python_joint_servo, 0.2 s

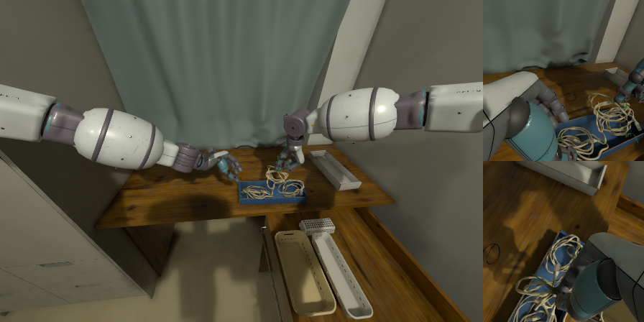R joints 126 39 -123 94 -83 67 -39, 770 -176 281, 9 56 -82, 6 -83 -56, 0, tips 22 50 152, 26 66 154, 9 56 78. L joints 131 38 -138 109 20 -11 141, 715 21 292, -7 -64 -76, -99 12 0, 41, tips 21 -27 153, 30 -88 154, 6 -89 154. Torso joints 520. Base. Head 0 36. Camera 174 0 750, 81 0 -58, 0 -100 0
right.servo_j([2.197, 0.677, -2.146, 1.634, -1.450, 1.172, -0.679])
right.gripper.move(0.000)
right.move_thumb(0.022, 0.050, 0.152)
right.move_index(0.026, 0.066, 0.154)
right.move_middle(0.009, 0.056, 0.078)
left.servo_j([2.281, 0.667, -2.405, 1.910, 0.354, -0.186, 2.460])
left.gripper.move(0.041)
left.move_thumb(0.021, -0.027, 0.153)
left.move_index(0.030, -0.088, 0.154)
left.move_middle(0.006, -0.089, 0.154)
torso.move(0.520)
base.move(0.000, 0.000, 0.000)
head.move(0.002, 0.621)

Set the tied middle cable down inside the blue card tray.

right.servo_j([2.197, 0.677, -2.146, 1.633, -1.448, 1.173, -0.685])
right.move_thumb(0.023, 0.058, 0.149)
right.move_index(0.027, 0.059, 0.151)
left.gripper.move(0.040)
left.move_index(0.030, -0.089, 0.154)
